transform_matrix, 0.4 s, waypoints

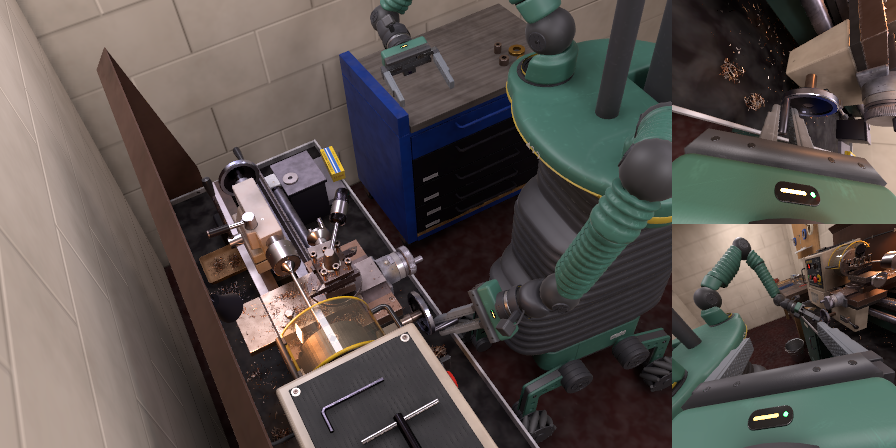R 365 -214 1141, 4 98 -19, 99 -6 -8, 110. L 542 233 905, 69 -44 -58, 7 -76 65, 16. Base. Camera 854 904 2068, -13 -66 -74, -93 34 -14
right matrix: 0.093 0.995 0.040 0.365 0.187 -0.057 0.981 -0.214 0.978 -0.084 -0.191 1.141; gripper: 0.110
left matrix: 0.722 0.065 0.689 0.542 0.486 -0.757 -0.437 0.233 0.493 0.650 -0.578 0.905; gripper: 0.016
base: 0.000 0.000 0.000

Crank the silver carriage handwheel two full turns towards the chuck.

right matrix: 0.092 0.995 0.040 0.365 0.184 -0.057 0.981 -0.215 0.979 -0.083 -0.188 1.141
left matrix: 0.727 0.067 0.683 0.545 0.478 -0.764 -0.434 0.188 0.493 0.642 -0.587 0.867; gripper: 0.000
